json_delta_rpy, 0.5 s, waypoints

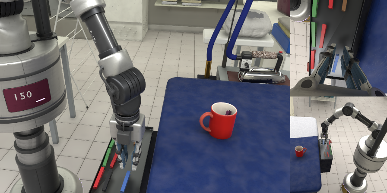R 533 159 902, -6 6 -100, 75 66 0, 22. Camera 1045 -168 1471, -69 51 -51, 59 81 1

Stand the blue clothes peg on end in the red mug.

{"arm": {"position": {"x": -1.3, "y": 2.1, "z": -26.3}, "rotation": {"roll": -1.3, "pitch": -1.4, "yaw": -0.1}}}
